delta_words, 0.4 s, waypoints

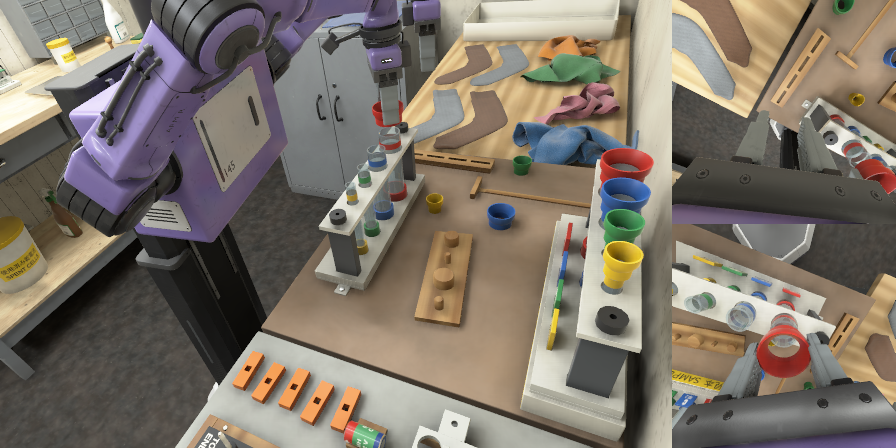R 38 367 766, 0 100 0, -6 0 100, 55. L 136 347 922, 0 100 1, -11 1 -99, 37. Base. Camera 583, -10 63 77, 99 16 0

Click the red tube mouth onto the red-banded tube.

R left 1 down 10 tipaway 0 close 13 L right 0 B500500500
